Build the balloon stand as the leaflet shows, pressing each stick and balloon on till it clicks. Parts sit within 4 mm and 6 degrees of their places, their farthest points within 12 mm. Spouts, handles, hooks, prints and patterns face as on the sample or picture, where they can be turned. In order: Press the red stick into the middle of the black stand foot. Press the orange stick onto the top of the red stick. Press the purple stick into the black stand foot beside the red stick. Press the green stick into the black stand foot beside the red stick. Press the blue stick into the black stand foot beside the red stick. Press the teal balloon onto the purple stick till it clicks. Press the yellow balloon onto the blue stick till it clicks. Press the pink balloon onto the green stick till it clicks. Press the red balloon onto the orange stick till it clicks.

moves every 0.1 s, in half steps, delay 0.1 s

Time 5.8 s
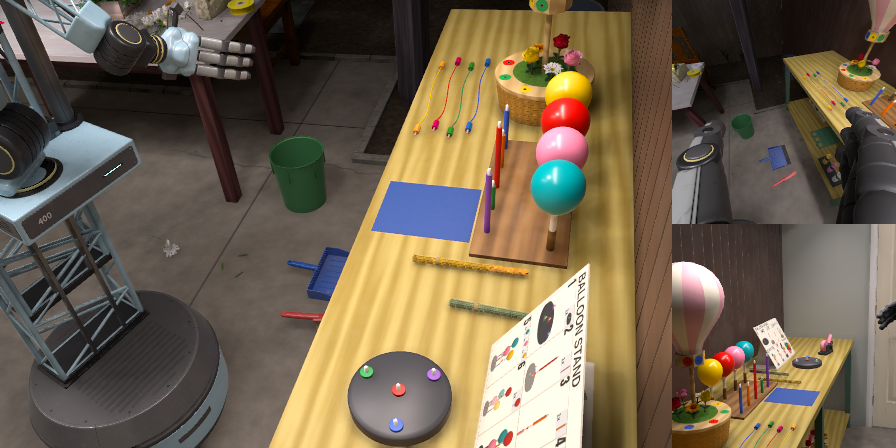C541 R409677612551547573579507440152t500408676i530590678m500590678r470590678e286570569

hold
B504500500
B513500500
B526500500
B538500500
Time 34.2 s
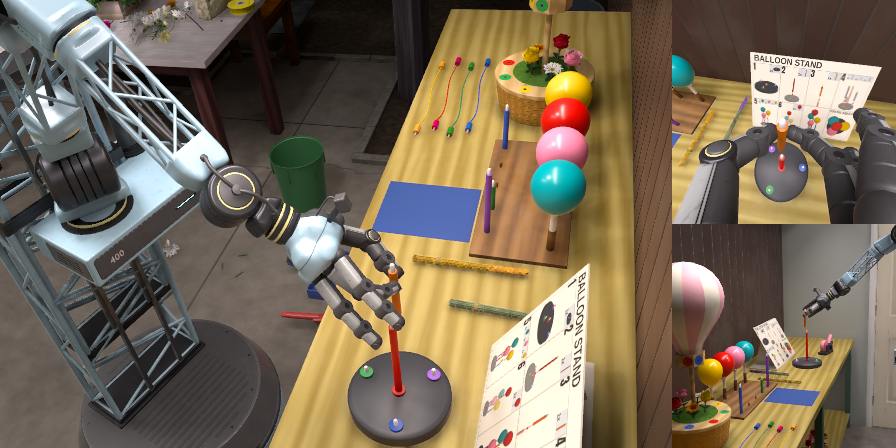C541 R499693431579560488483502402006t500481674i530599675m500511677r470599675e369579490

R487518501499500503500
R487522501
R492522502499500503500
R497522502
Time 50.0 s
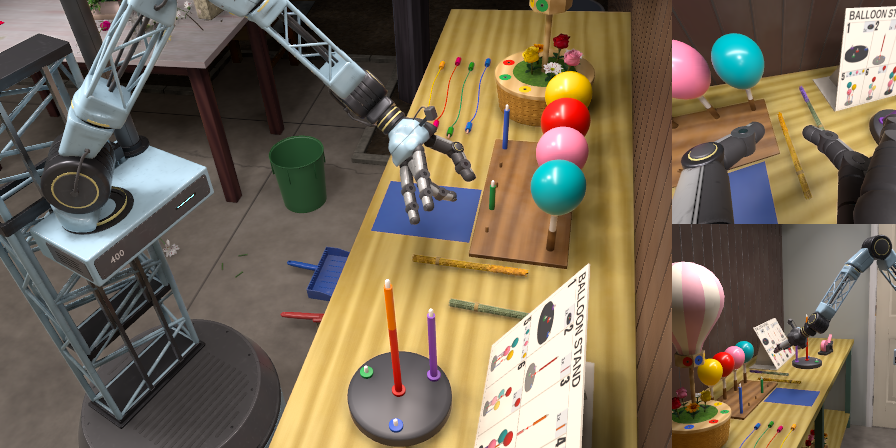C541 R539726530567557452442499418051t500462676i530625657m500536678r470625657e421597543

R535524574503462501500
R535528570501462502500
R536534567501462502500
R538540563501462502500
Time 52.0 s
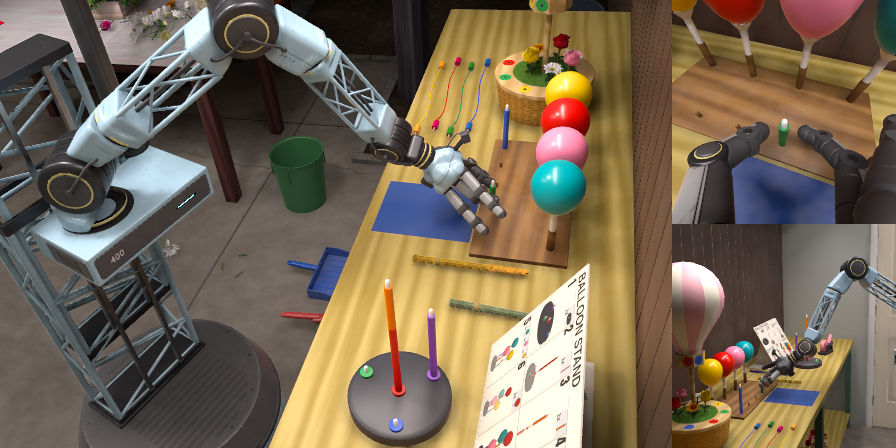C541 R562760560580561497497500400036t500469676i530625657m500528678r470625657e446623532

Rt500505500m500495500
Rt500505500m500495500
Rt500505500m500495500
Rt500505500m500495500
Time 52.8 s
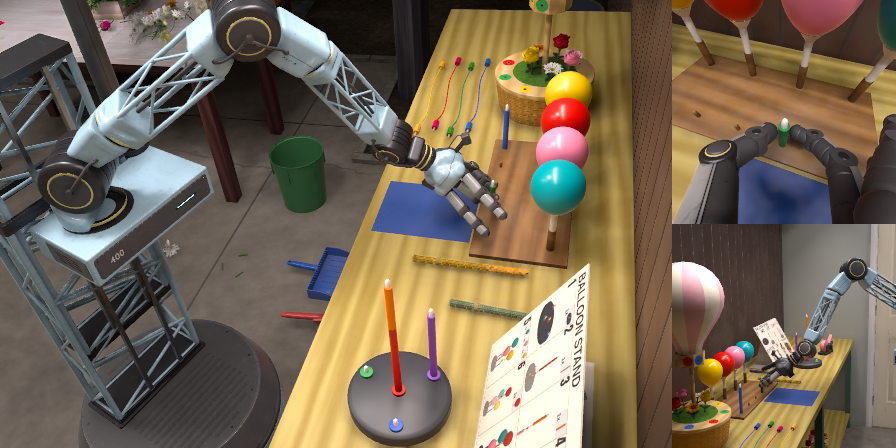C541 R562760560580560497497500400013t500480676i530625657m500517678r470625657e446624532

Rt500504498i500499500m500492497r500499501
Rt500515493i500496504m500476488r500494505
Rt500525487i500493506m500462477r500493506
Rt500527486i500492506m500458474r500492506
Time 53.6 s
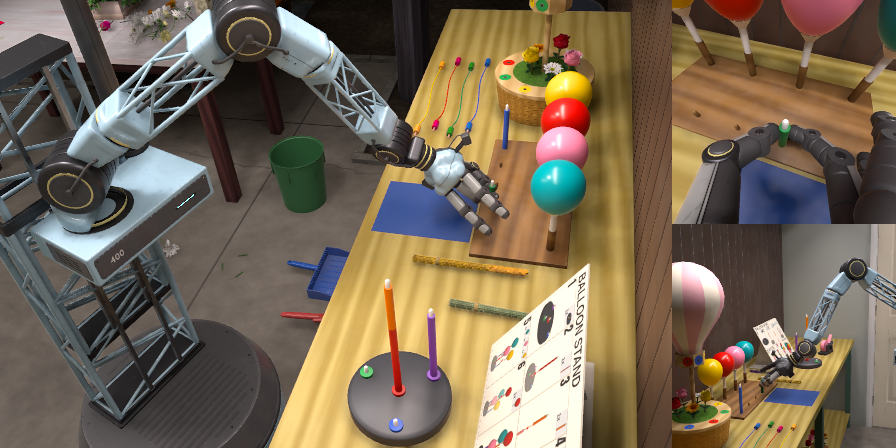C541 R562760560580560497497500400006t500484675i530614666m500513677r470613666e446624532

R497466499i500492505r500492505
R492452495i500492505r500492505
R486448485500502500500i500492505r500492505
R471444464499506498500
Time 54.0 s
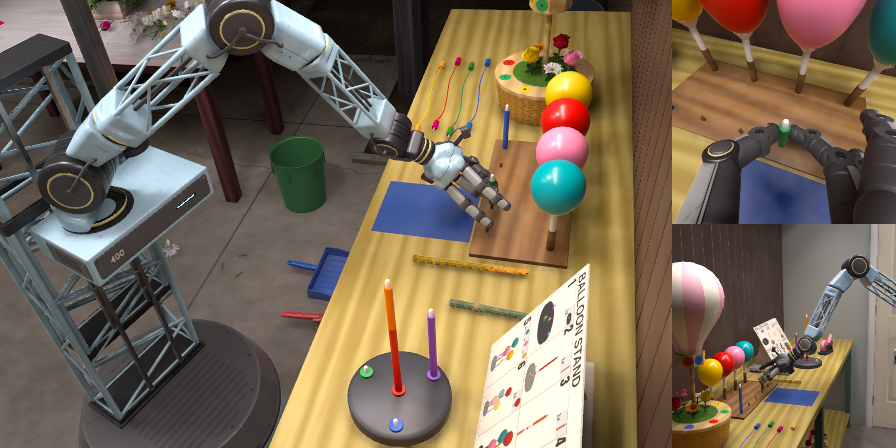C541 R561754560580560498497500400006t500484675i530604672m500513677r470604672e443620532

R453444444499508494500
R439452429500512493500e452448475
R436466420499514494500
R434478421499514494500
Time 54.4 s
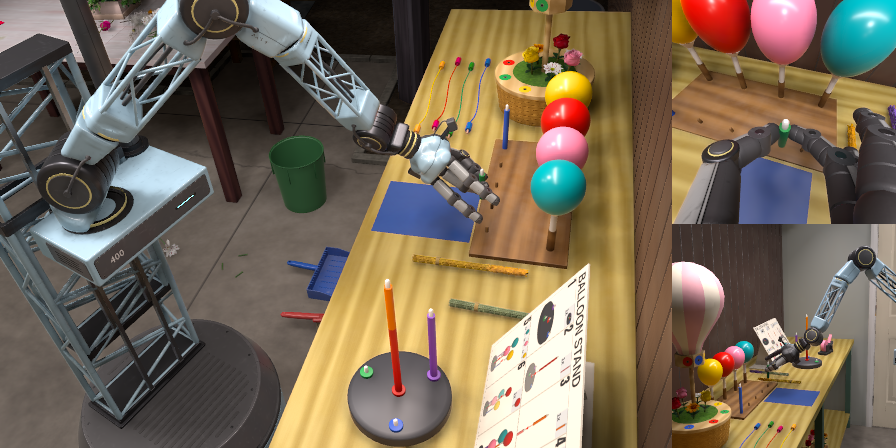C541 R553743549581557493491500400006t500484675i530598675m500513677r470598675e434609528

R432486415499514494500
R431492413497514495500
R433498416498514497500
R435502415499514498500
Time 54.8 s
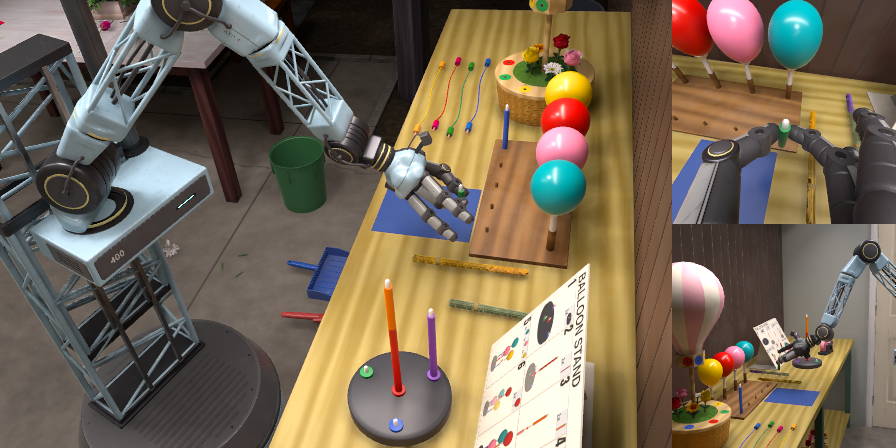C541 R538740531583554484481499402006t500484675i530598675m500513677r470598675e426602522

R435504411500514500500
R438506412499512503500
R438508412499510503500
R438510412499510503500
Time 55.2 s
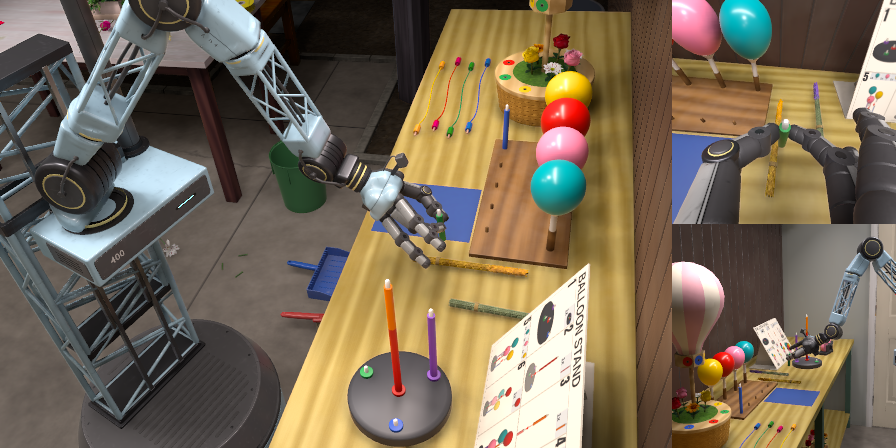C541 R525740513581553476472499404006t500484675i530598675m500513677r470598675e421598514

R437510410500510504500e475488466
R439510410500508504500e474488464
R440510408502506503500e475490459
R442510407502506503500e473492455
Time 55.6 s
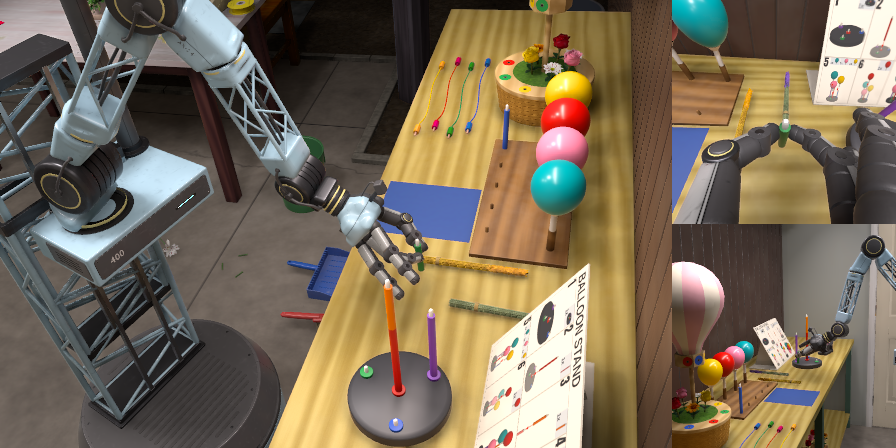C541 R511742494578555471466498406006t500484675i530598675m500513677r470598675e416596506

R442508407500508504500e472494454
R444508407500508504500e469496453
R446508406500506504500e469496453
R447508404501506506500e469496453
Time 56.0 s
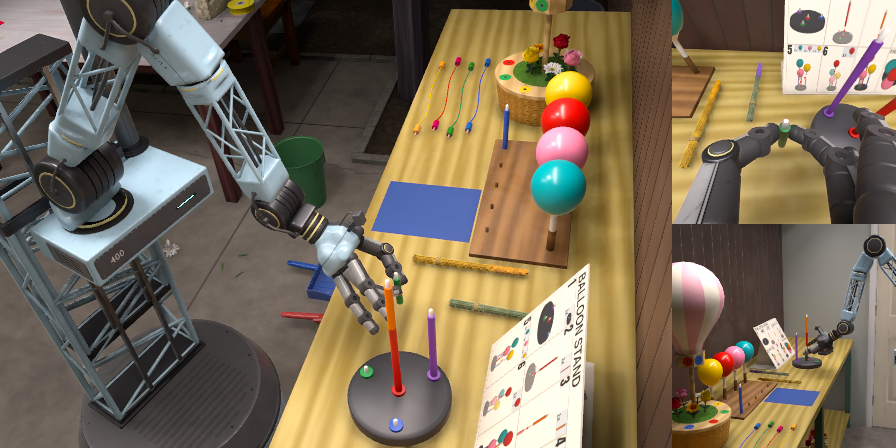C541 R499744474575558468462499408006t500484675i530598675m500513677r470598675e410594496

R451506403501506506500e467496452
R457504405502506503500e468500454
R463504410502504503500e470502457
R473502428501504502500
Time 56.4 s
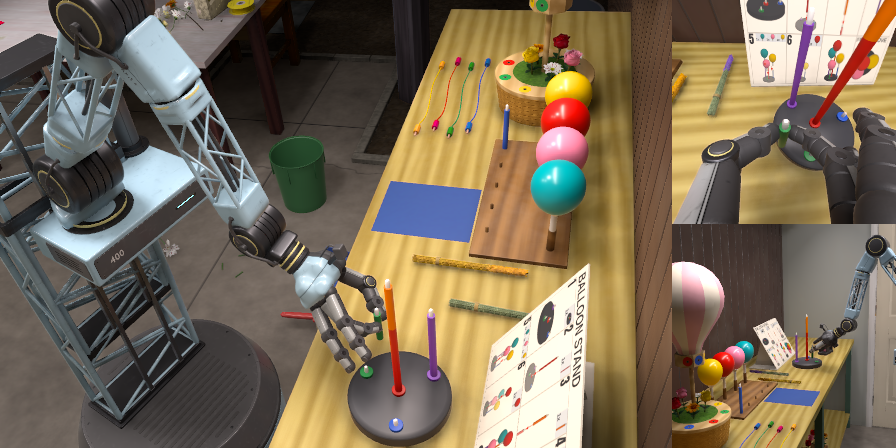C541 R489746454572560466458498409006t500484675i530598675m500513677r470598675e403594486

R484502449
R493502476
R499500494
hold
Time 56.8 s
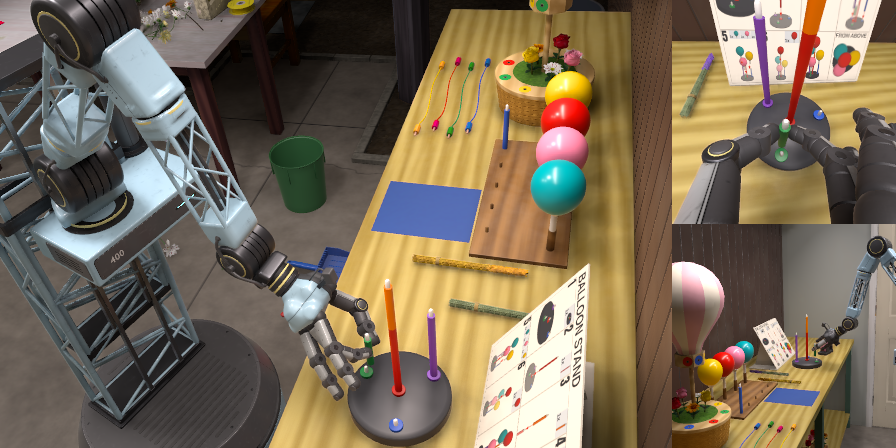C541 R485746443571561465457499410006t500484675i530598675m500513677r470598675e399594480

hold
hold
R493506504498500501500
R485514507
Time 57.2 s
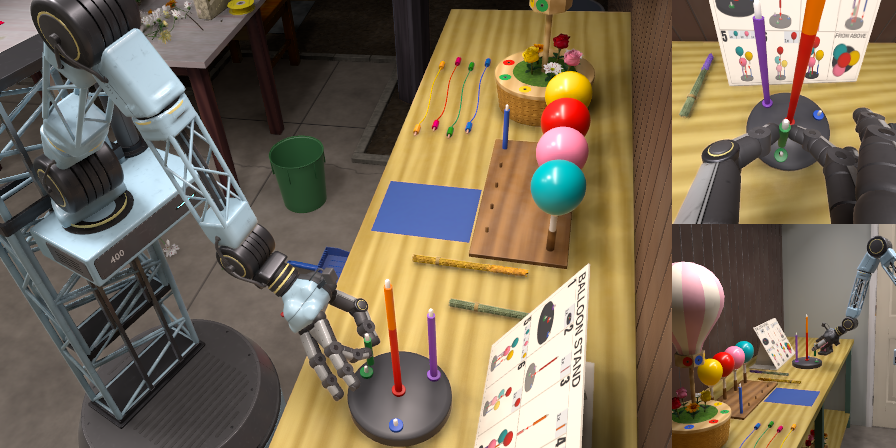C541 R485746443571561465457498410006t500484675i530598675m500513677r470598675e399594480

R485520507498500501500
R490520503
R497520502
R498520501
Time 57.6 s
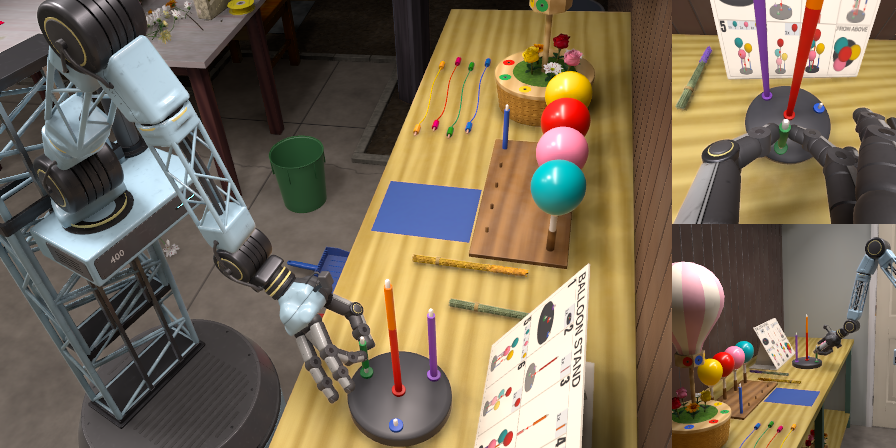C541 R482750444570561464457497410006t500484675i530598675m500513677r470598675e401596479

R500520500
R500520500
R500524500
R498526501
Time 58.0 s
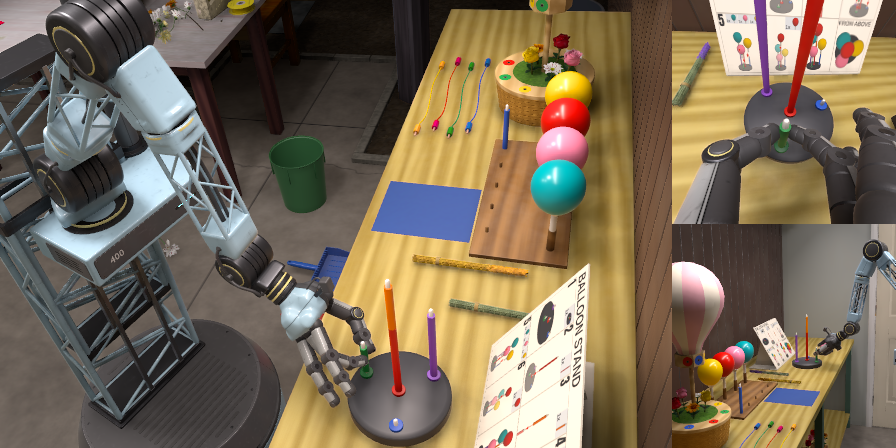C541 R482753444571561464457497410006t500484674i530598675m500514677r470598675e404599477

R498530501
R500530500
hold
hold
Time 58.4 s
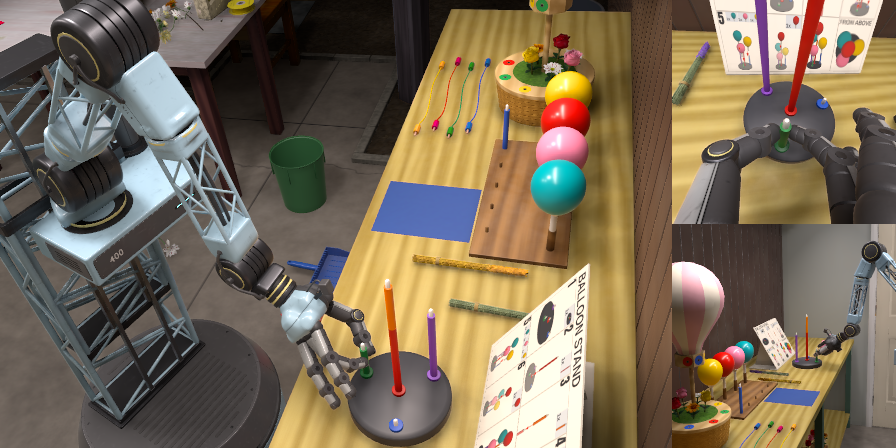C541 R482755444571560464457497410006t500485674i530598675m500514677r470598675e406601475

R500516500t500520491m500467483
R499506498t500507498m500488496
R499504498t500499500m500499500
Rm500500499
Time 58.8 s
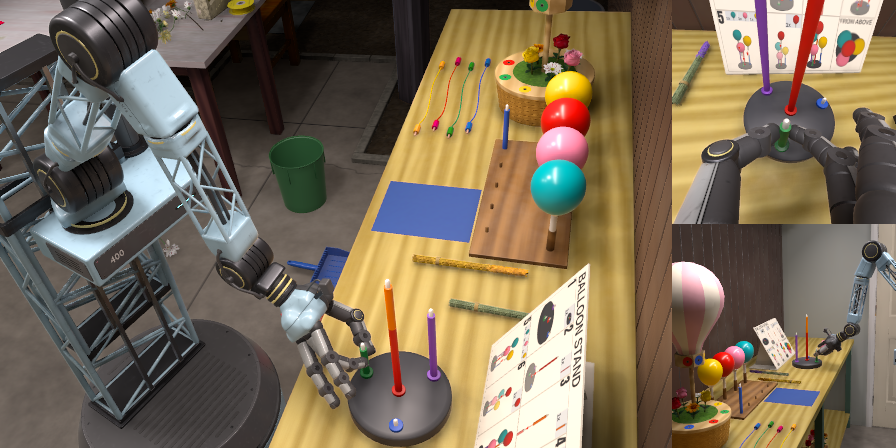C541 R482754444571561464457497410008t500483675i530598675m500514678r470598675e405600476

Rt500500499m500500499
Rt500500499m500500499
R500500500t500498500m500502500
R497498502t500492500i500509495m500508500r500509495
R486490508t500486501i500515491m500513501r500515491
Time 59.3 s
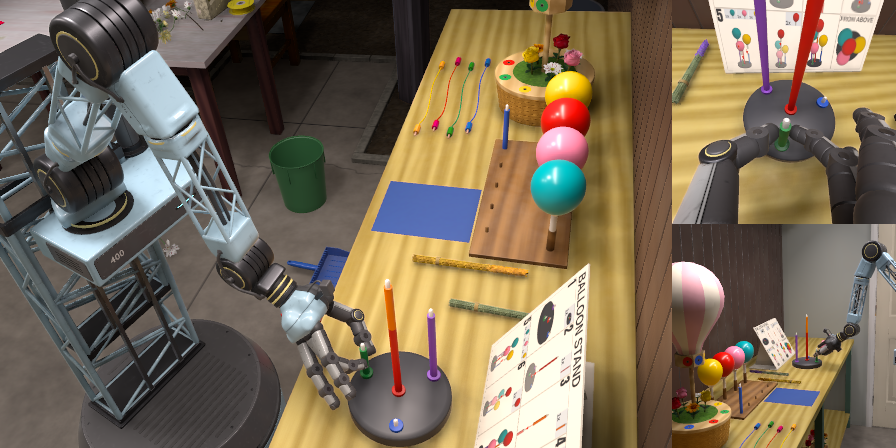C541 R482755444570561464457497410012t500481674i530598675m500517677r470598675e405600476

R472478515t500485501i500515490m500513500r500516490
R466466525t500486501i500513491m500512500r500514490
R471464536t500490501i500512490m500509500r500512491
R489460556501500502500t500495501i500510492r500509492
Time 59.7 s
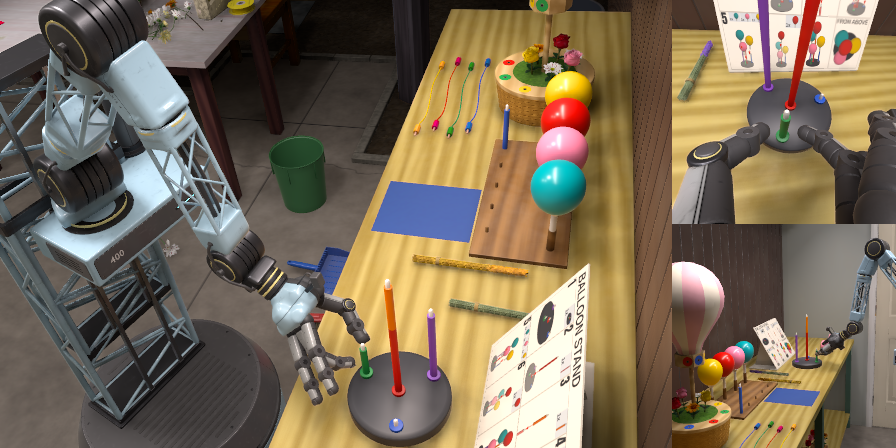C541 R477751447570561464457497410040t500467675i530614665m500530678r470615665e401596479

R510458575502498503500r500506495
R531460591502498503500t500499500
R544464597502498503500i500501499e499472584
R554470598503498505500
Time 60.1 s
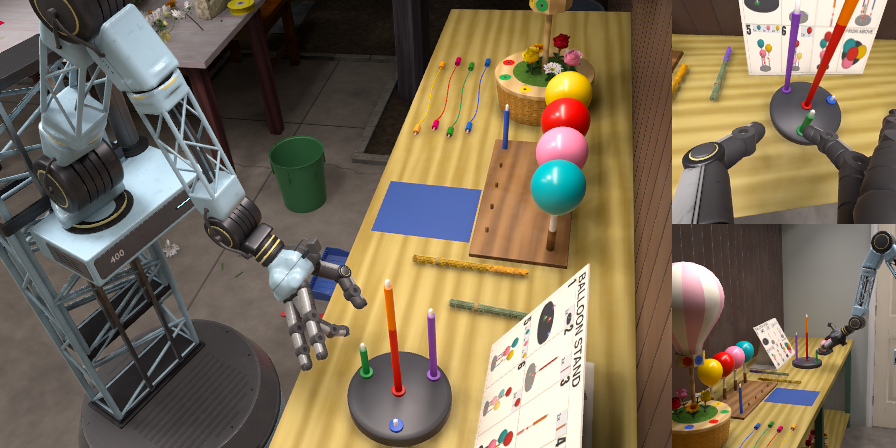C541 R478742462570563465457497410050t500462676i530624657m500536678r470624657e396588492

R559474598
R559476595502498503500
R559478595502496503500
R561478594502496503500
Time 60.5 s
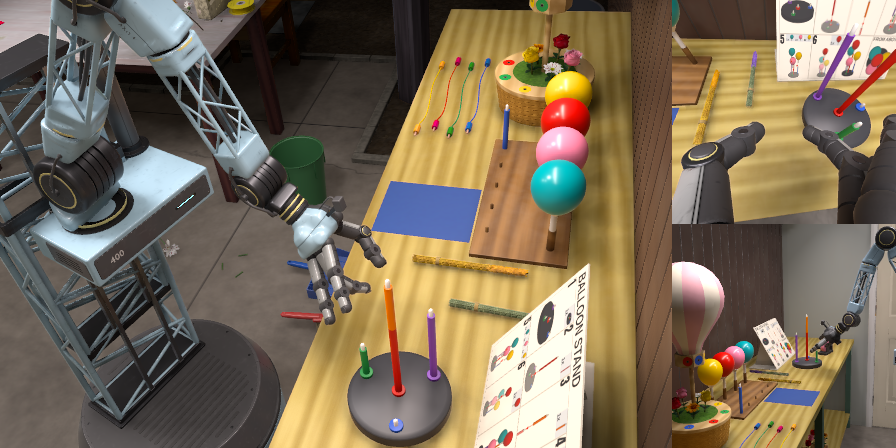C541 R490737482568565467458497409051t500462676i530624657m500536678r470624657e398585508

R561480594502496503500
R562480596503496501500r500500499
R562482596503496501500
R561482594500496500500r500501499
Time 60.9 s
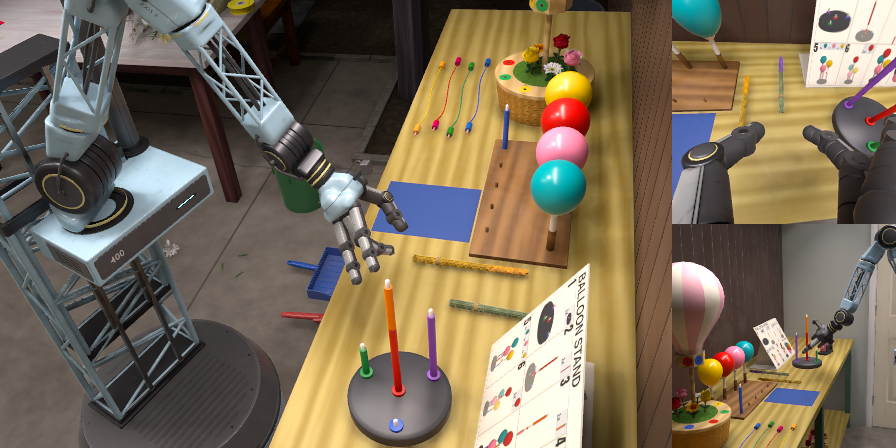C541 R503732502568567470461498408051t500462676i530625657m500536678r470624658e400584519

R562484596500496500500r500503497
R560484597500496500500r500503497e521510555
R559486595500496500500r500505496e520512553
R559486598502496499500r500503497e522516548
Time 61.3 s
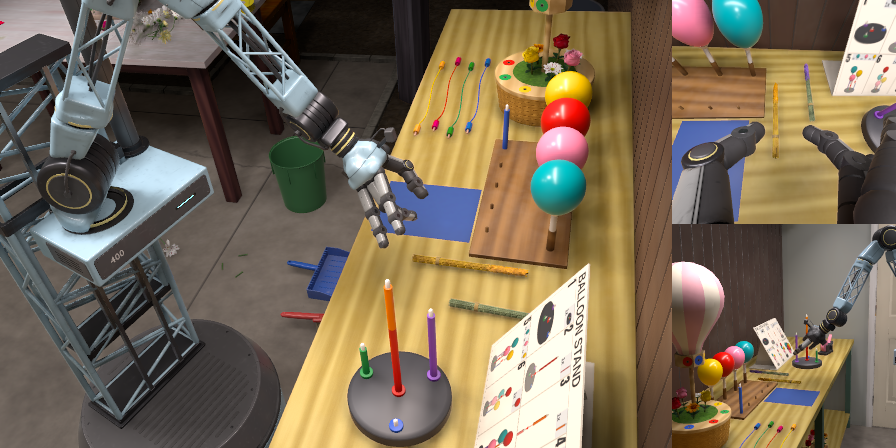C541 R516729523568567471463498407051t500462676i530625657m500536678r470621661e405586530

R558486596502496499500
R558486596500494500500r500504496
R559488598500494500500r500503497
R557488599501494497500
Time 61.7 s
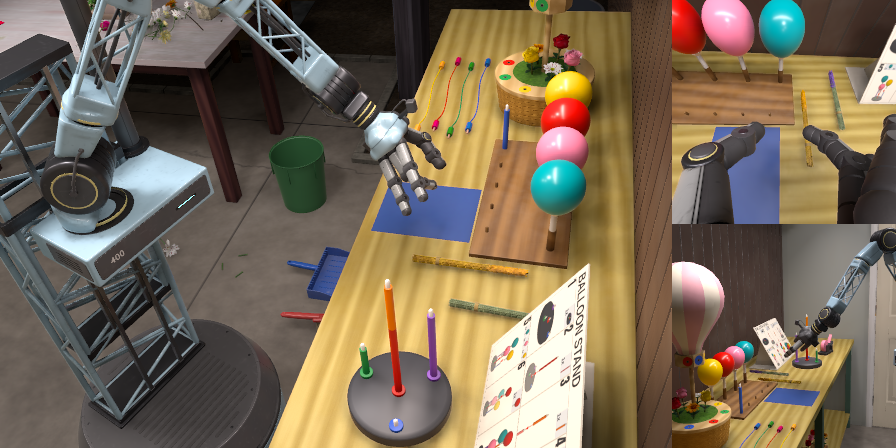C541 R528726543569568474466498406051t500462676i530625657m500536678r470620661e410590540

R557488599501494497500
R554490598501494497500r500503497
R556492597501492497500
R555494600501490497500r500503497
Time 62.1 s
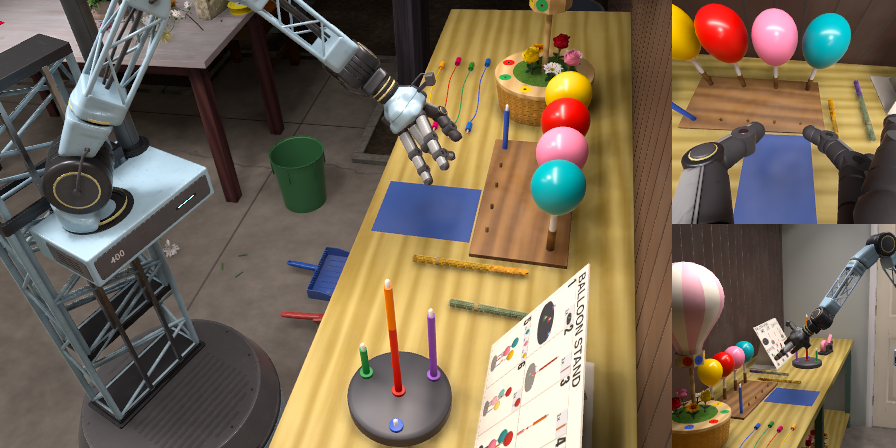C541 R541724564570567476469498405051t500462676i530625657m500536678r470619662e417596548

R554494598500490496500r500503497
R554496598500490496500r500503497e532538541
R555498600500490496500
R556500597500488493500
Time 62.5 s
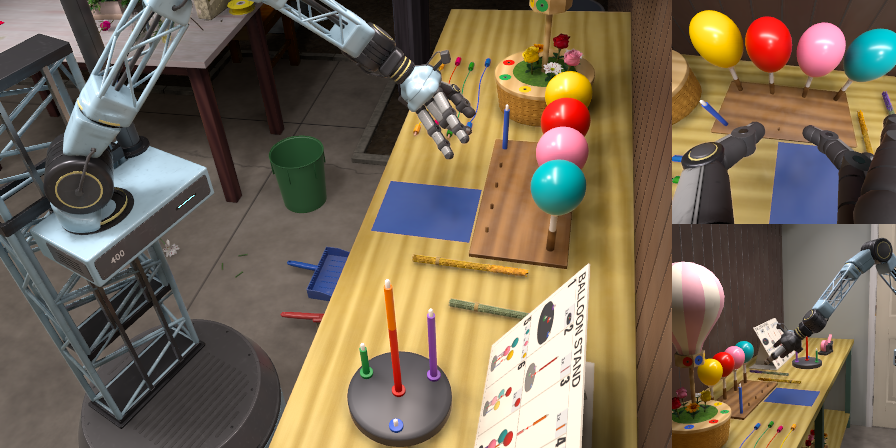C541 R552723586573566481476499403051t500462676i530625657m500536678r470616664e424603555

R555506595500488493500
R557512594500488493500r500506495
R557518594500488493500
R558530582501490495500
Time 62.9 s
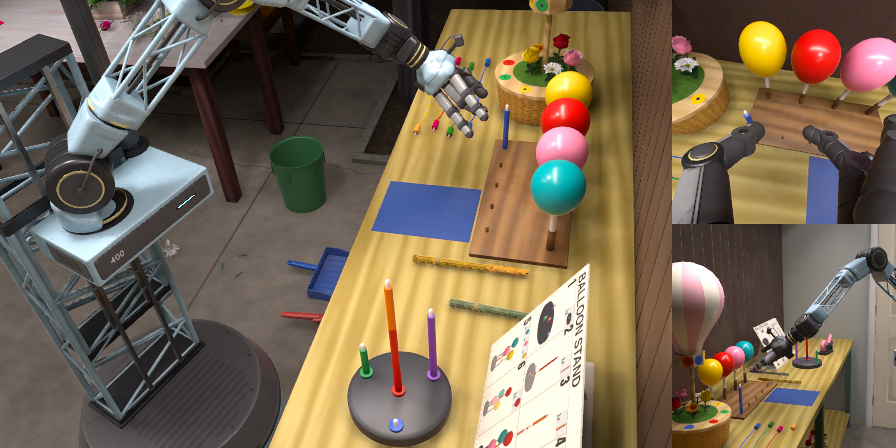C541 R564725607576563486483499401051t500462676i530625657m500536678r470616664e432614563

R555540568501492495500r500505496
R542544543500492496500r500505496e530558534
R526538520r500505496
R512520504r500504496
